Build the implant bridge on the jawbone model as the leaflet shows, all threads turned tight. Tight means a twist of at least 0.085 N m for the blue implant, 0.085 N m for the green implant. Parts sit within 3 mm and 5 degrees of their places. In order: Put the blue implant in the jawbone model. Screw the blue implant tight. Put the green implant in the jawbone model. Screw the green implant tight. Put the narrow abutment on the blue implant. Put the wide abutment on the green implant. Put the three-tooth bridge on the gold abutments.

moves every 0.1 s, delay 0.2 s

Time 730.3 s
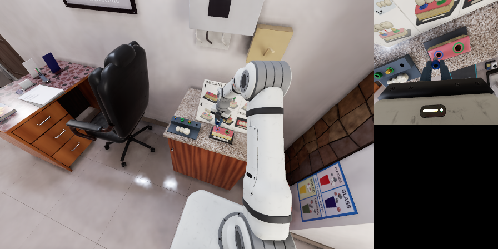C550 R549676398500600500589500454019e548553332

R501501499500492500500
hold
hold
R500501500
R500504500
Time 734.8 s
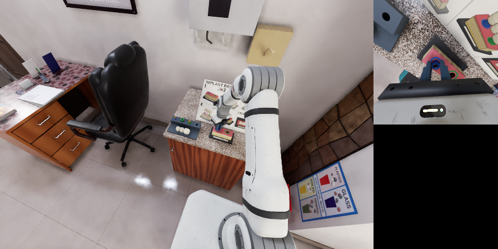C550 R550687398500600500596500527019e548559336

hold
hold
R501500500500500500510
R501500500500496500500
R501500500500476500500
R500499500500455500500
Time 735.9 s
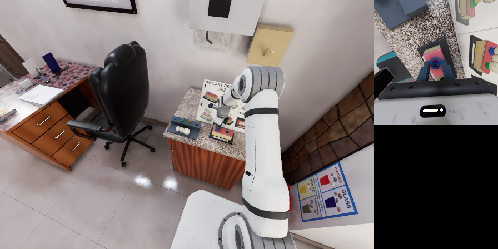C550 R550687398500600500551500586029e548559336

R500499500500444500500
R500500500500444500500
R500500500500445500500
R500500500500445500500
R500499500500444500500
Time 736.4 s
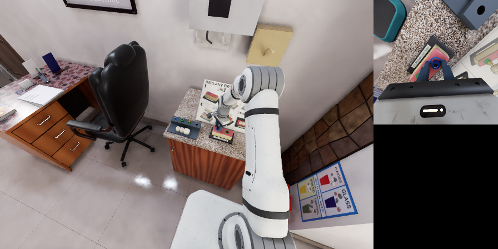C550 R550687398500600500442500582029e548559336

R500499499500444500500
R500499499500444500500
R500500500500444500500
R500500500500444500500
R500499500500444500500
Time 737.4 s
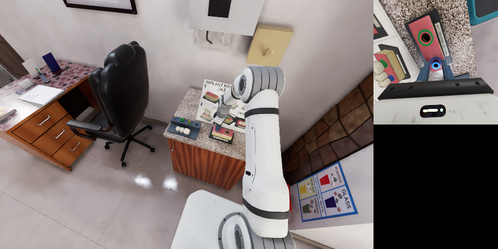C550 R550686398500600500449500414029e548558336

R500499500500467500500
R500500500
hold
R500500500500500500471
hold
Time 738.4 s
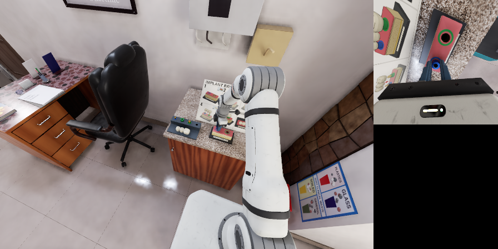C550 R550686398500600500505500400019e548558336

R500500500500554500500
R500500500500556500500
R500500500500556500500
R500500500500555500500
R500500501500555500500
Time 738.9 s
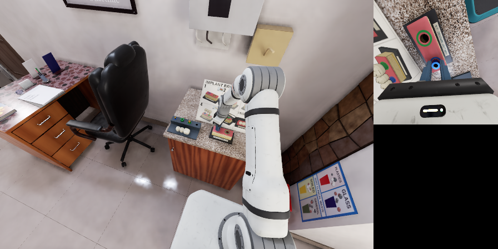C550 R550686398500600500429500430019e549558336

R500500501499556500500
R501500501499556500500
R501500501500556500500
R501500501500556499500
R501500501500556499500
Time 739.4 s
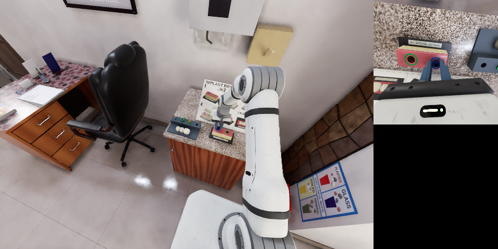C550 R550687398500600500407500536019e549558336

R501500501500556500500
R501500500500556500500
R501500500500556499500
R501500500500556499500
R501500500500556500500
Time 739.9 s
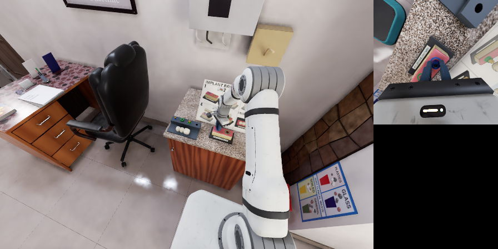C550 R550687398500600500485500599019e548559336

R501500500500556500500
R501500500499556500500
R501500500499555500500
R501500500500555500500
R501500500500552500510
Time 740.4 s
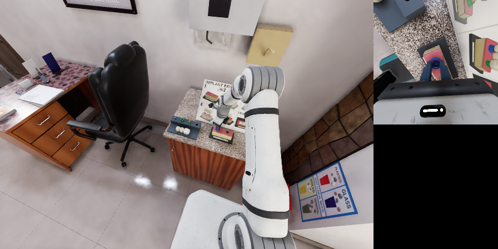C550 R550687398500600500578500563019e549559336

R501500500499533500500
R501500500499512500500
hold
R499500500500496500500
R500500500501476500500
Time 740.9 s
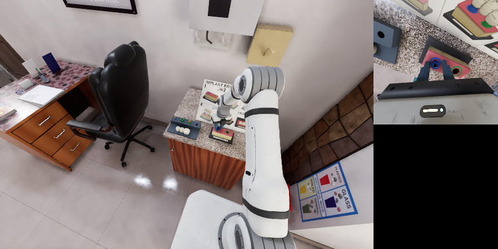C550 R551687398500600500599501517029e549559336

R500500500501456500500
R500499499500446500500
R500499499500444500500
R500500500500444500500
R500500500500444500500
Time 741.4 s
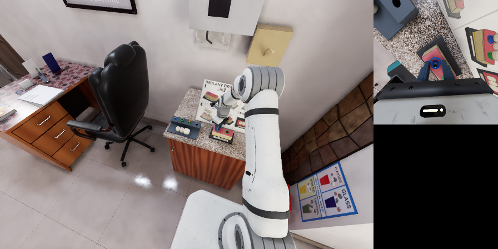C550 R550687398500600500568500574029e549559336

R500500500500444500500
R500499500500445500500
R500499500500445500500
R500500500500444500500
R500500500500444501500
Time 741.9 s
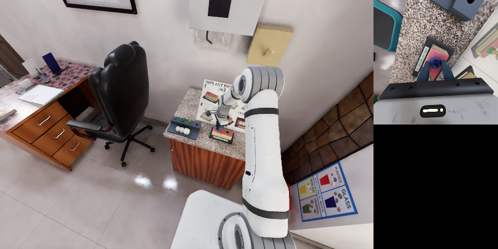C550 R551687398500600500460500592029e548559336

R500500499500444501500
R500500499500444500500
R500500500500444500500
R499500500500444500500
R500500500501445500500
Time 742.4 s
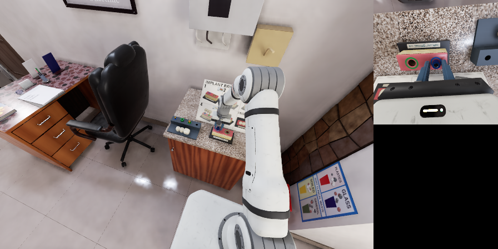C550 R550687398500600500401500511029e549559336

R500499500501445500500
R500499500500444500500
R500500500500444500500
R500500500500444500500
R500500499500444500500
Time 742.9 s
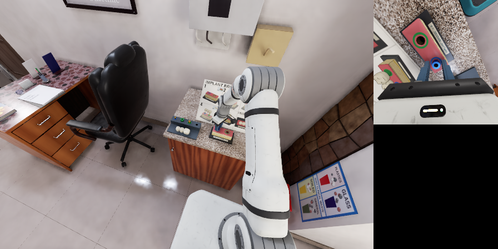C550 R550687398500600500432500426029e548559336

R500500499500448500500
R500500500500468500500
R500499500500488500500
hold
hold
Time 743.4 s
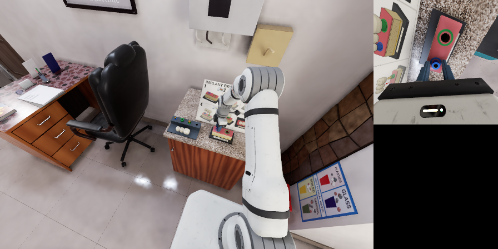C550 R550687398500600500507500400029e548559336

R500500500500501500471
hold
hold
hold
hold
hold
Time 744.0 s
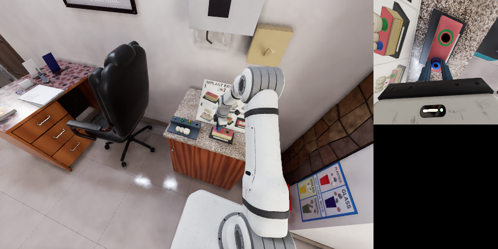C550 R550687398500600500507500400020e548559336

R500500500501504500500
R500500500501523500500
R500500500500544500500
R500500500500554500500
R500500500500555500500
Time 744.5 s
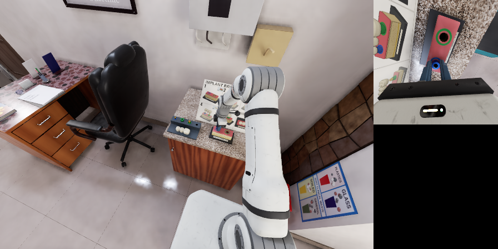C550 R550687398500600500483500401019e548559336

R500500500500555500500
R500500501500556500500
R500500501500556500500
R500500501500556500500
R501500501500556500500
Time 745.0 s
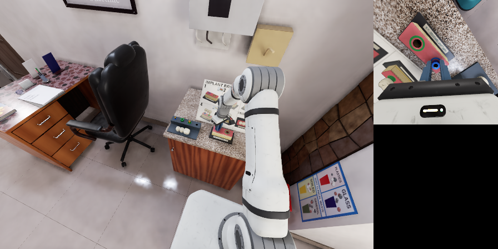C550 R550687398500600500407500464019e548559336

R501500501500556500500
R501500501499556500500
R501500501499556500500
R501500501500556500500
R501500501500556499500
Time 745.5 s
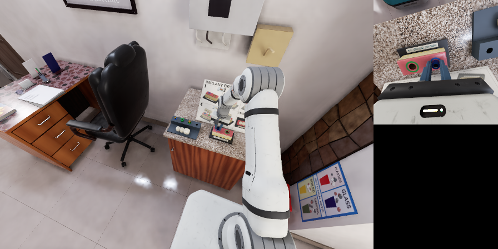C550 R550687398500600500423500563019e549559336

R501500501500555499500
R501500500500555500500
R501500500500556500500
R501500500500556499500
R501500500500556499500
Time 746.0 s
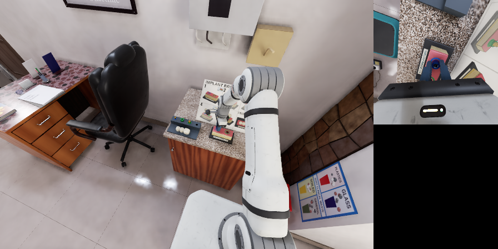C550 R550687398499600500516500599019e549559336

R501500500500556500500
R501500500499556500500
R501500500499552500510
R501500500500532500500
R501500500500512500500
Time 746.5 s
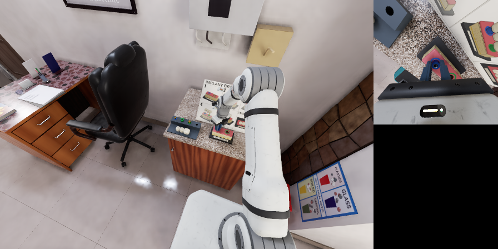C550 R550687398500600500589500545019e549559336

hold
R500500499500496500500
R500499499500476500500
R500499500500456500500
R499500500500446500500
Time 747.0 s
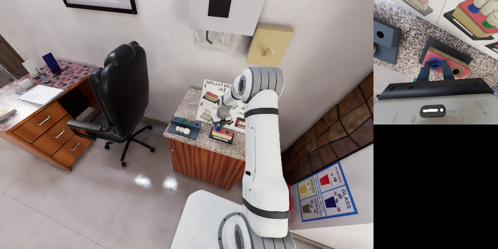C550 R551688398500600500598500519029e549559336

R499500500500444500500
R500500500500444500500
R500500500500444500500
R500500500500444500500
R500499500500444500500
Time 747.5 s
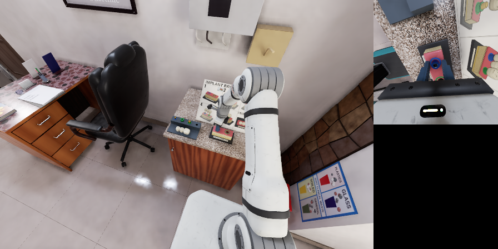C550 R550687398500600500532500595029e548559336

R500499500500444500500
R500500499500445501500
R500500499500445501500
R500500500500444500500
R500500500500444500500
